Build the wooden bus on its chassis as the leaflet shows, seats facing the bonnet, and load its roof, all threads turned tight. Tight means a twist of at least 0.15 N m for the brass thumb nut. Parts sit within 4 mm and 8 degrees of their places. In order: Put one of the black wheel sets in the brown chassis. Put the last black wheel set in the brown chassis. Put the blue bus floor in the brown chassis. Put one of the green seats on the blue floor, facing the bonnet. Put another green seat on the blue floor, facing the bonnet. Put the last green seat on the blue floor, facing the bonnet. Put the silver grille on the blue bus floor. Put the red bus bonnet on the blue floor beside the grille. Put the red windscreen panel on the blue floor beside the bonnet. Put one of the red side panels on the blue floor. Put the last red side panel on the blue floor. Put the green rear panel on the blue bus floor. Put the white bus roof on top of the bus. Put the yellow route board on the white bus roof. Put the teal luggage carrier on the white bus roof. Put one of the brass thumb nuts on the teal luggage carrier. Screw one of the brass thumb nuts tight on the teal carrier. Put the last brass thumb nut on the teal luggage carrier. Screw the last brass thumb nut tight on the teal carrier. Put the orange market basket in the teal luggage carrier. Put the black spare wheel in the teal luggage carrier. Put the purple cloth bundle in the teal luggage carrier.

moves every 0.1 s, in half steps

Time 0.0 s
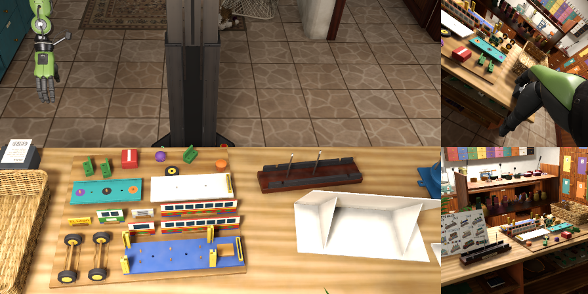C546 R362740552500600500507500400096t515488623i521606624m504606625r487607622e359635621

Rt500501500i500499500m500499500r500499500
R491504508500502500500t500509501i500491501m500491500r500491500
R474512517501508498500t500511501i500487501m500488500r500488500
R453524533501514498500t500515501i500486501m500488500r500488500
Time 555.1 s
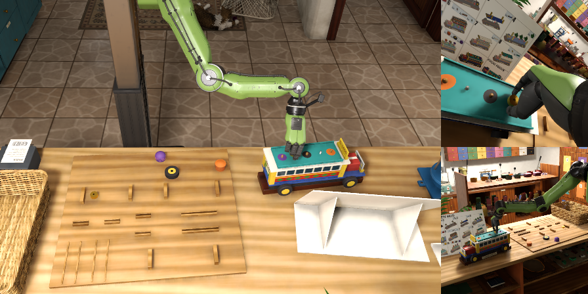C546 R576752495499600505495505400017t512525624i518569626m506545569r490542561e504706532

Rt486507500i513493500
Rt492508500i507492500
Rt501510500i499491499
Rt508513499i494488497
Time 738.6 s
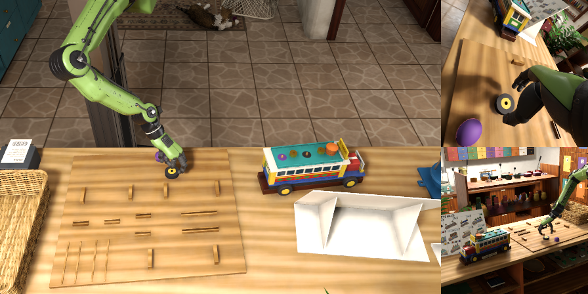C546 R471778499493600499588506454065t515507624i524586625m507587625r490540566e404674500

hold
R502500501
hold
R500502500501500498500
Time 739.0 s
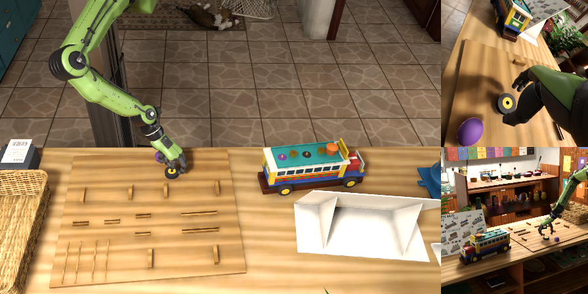C546 R471779499494600500589506454065t515507624i524586625m507587625r490540566e403675500

R498516499502498494500
R498532499502496491500
R499538502499496492500
R500532503498498493500
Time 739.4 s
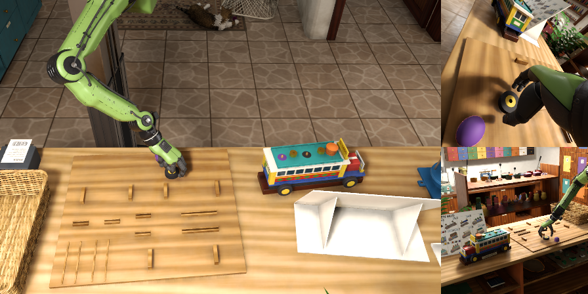C546 R471784499498600501590502456065t515507624i524586625m507587625r490540566e398683505

R503520503
R502508501
hold
Rt500505500i500496500m500496500
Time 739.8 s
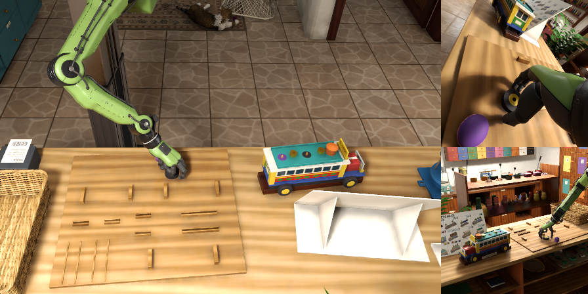C546 R471787499500600500590500456065t515507624i524586625m507587625r490540566e396687508

Rt500506500i500495500m500495500
Rt500506500i500495500m500495500
Rt500505500i500495500m500495500
Rt500504500i500495500m500495500
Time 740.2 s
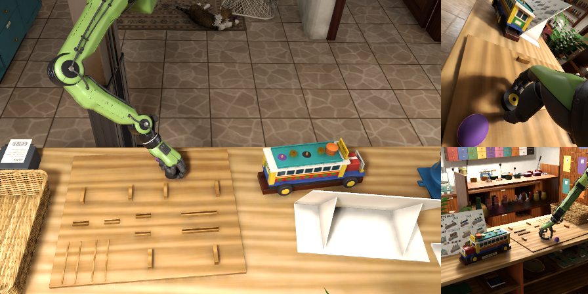C546 R471787499500600500590500456054t516513624i524581625m507582625r490540566e396687508

Rt499504500i500495500m500495500
Rt499504500i500495500m500495500
Ri500495500m500495500
Rt500501500i500499500m500499500
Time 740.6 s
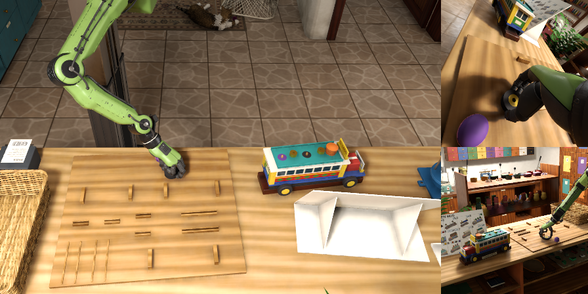C546 R471787499500600500590500456046t515516625i524576626m507577626r490540566e396687508

Rt501506499i500498499m499498499r500500499
Rt501511498i499497499m499496498r500500497
Rt501512498i499495499m500495498
Rt501512499i499494500m500494499r500500497
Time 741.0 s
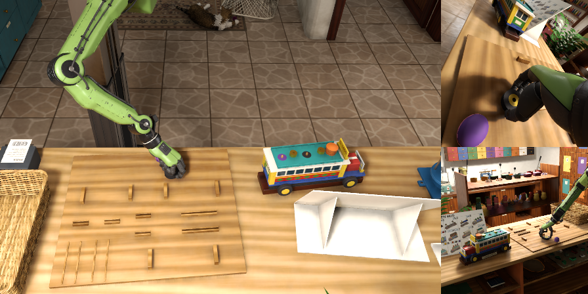C546 R471787499500600500590500456044t515517624i524576625m506577625r490540564e396687508

Rr500500497
hold
Ri500494499r500500497
hold
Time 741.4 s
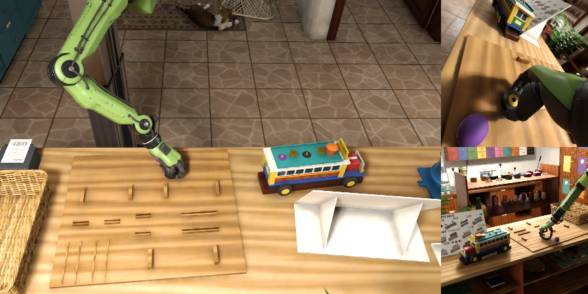C546 R471787499500600500590500456044t515517625i523576626m506576625r490540560e396687508

R500498500t500511498r500501497
R501492498
R501482498500502503500
R501462496496504510500r500501499
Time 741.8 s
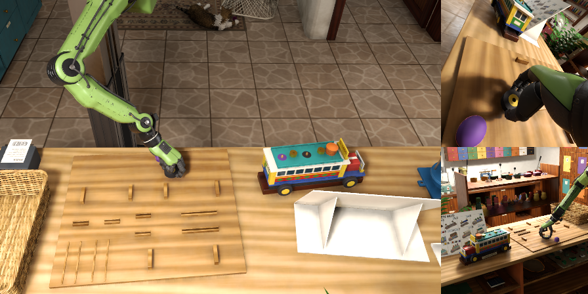C546 R471784499498600500589502455044t515517624i524575625m506576625r490541557e397685506

R504444495494506516500
R511440502491512513500
R519446506489520506500r499501499
R531460504491532492500
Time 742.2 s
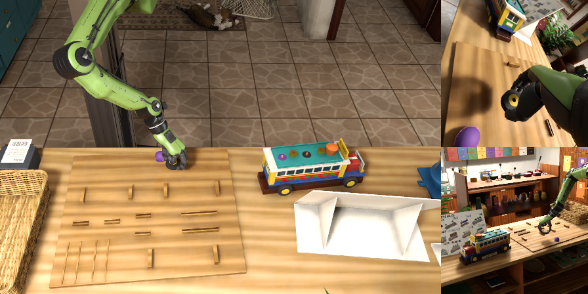C546 R474772498491599494584504445044t515517624i524575625m506576625r490543556e408670497

R542476497496540480500
R552486492494546476500
R562488490493548481500
R574484488493550486500
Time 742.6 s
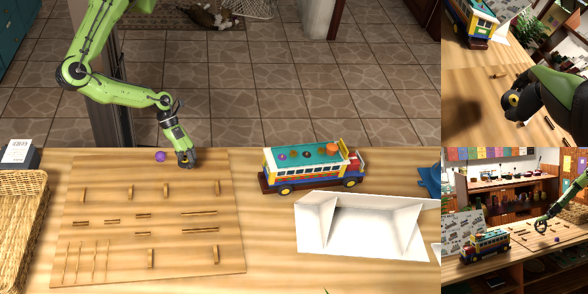C546 R486769497504600491560490420044t515517624i524575625m506576625r489543556e402688506

R582476482495552490500
R586466475498552496500
R586456469500550500500
R581446465503546503500
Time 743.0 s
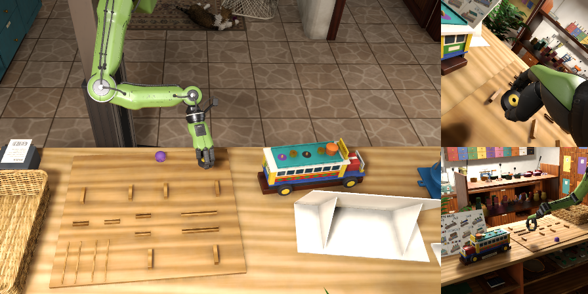C546 R502763493503599489530489405044t515517624i524575625m506576625r489543556e418710518

R575436460505542504500
R565428456504538501500
R558424452504534501500
R551420451506530500500
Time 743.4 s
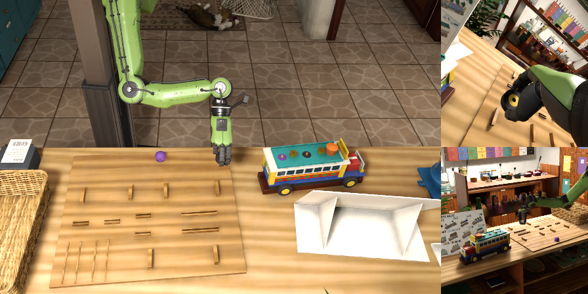C546 R518747483498600494499494400044t515517624i524575625m506576625r489543556e442713520

R542420452506526500500
R530434460504518498500
R519452472503512500500
R508474485
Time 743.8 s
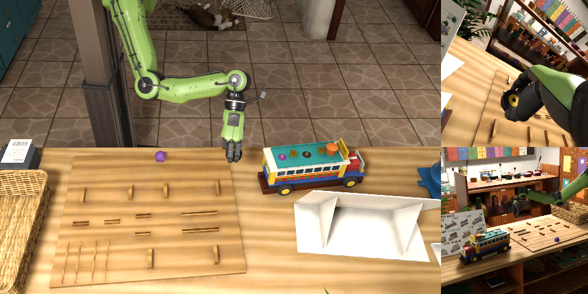C546 R524735476498600498487498401044t515517624i524575625m506576625r489543556e457706518

R500490494500502500500
hold
R499500502
hold
hold
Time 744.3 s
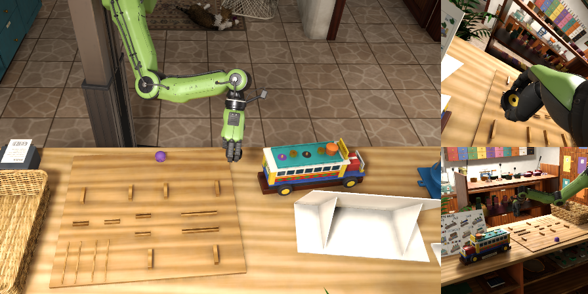C546 R524734476498600498487497401044t515517624i524575625m506576625r489543556e458705518

hold
R499500502
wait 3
B504500502
B515500509
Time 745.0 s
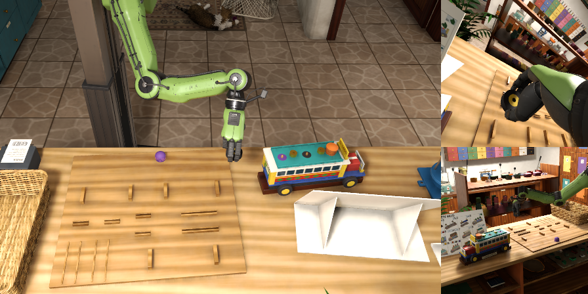C546 R525734476498600497487497401044t515517624i524575625m506576625r489543556e458705518

B530500518
R510502501 B544501528
R514504502t502512498i499494499 B553502534
B558502536
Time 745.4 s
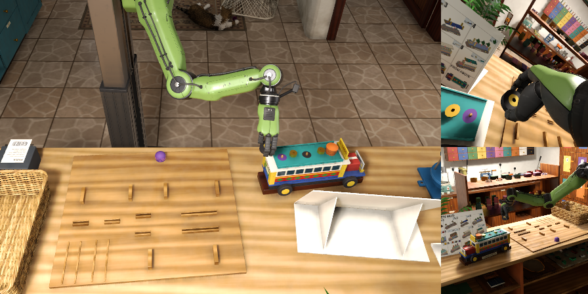C546 R556734485498600498495497400044t515517624i524575625m506576625r489543556e482705520

B557502533
B552502530
B541501524
B526501514
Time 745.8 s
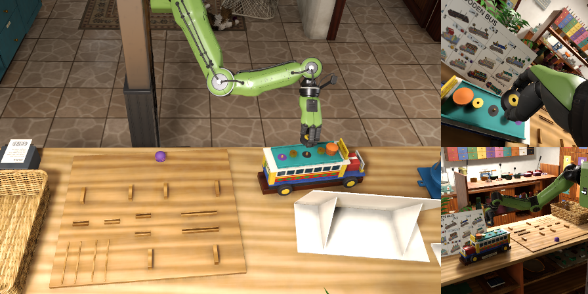C546 R588735496498600497503497400044t516517624i523575625m506576625r489543556e512705526

hold
Rt500511498
hold
hold
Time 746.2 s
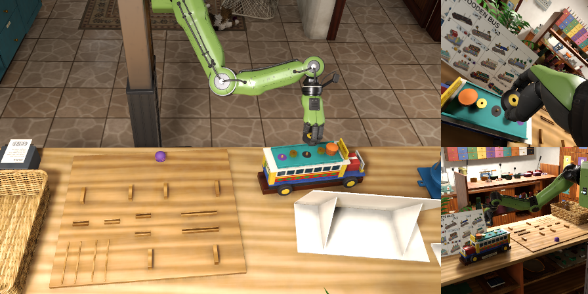C546 R587734496499600497504497400044t515517624i523575625m506576625r489543556e516705526

hold
R507508501
R504528501501498498500
R502552501503494497500
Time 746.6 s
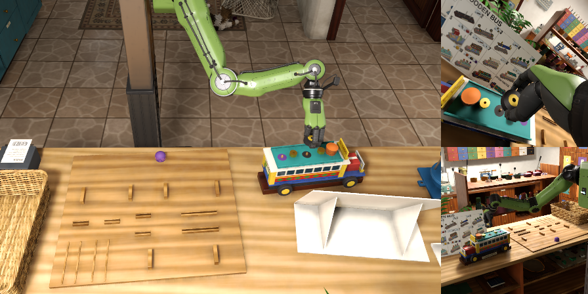C546 R589737496499600498504498400044t515517624i523575625m506576625r489543556e515706527

R502566504503494497500
R505564504503494497500
R505542504
hold
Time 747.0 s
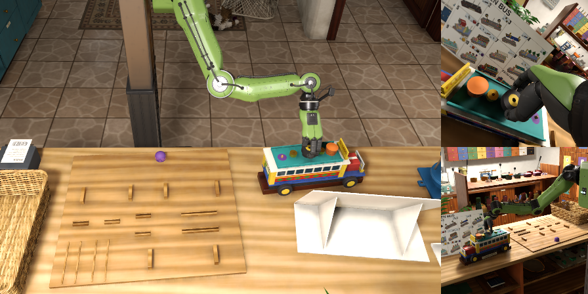C546 R589749497501600500508500400044t515517624i523575625m506576625r489543556e513710529

hold
hold
hold
Rt499512498
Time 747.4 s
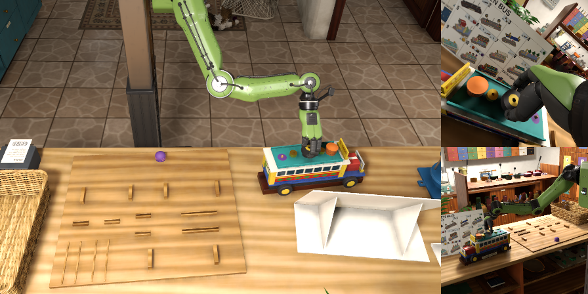C546 R589749497501600500508500400044t515517624i523575625m506576625r489543556e513710529

R501498498
hold
hold
hold
R496502502500502500500
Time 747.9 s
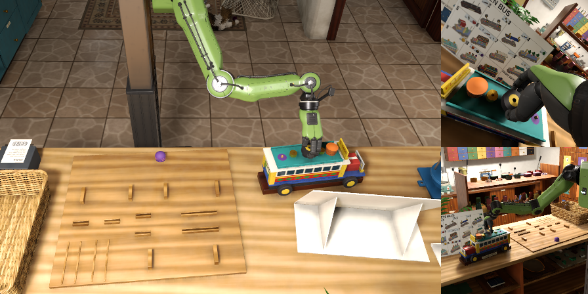C546 R589749497501600499508499400044t514517624i523575625m506576625r489543556e513710529

R493504502500504500500
hold
R497500500500502500500t501511499
hold
hold
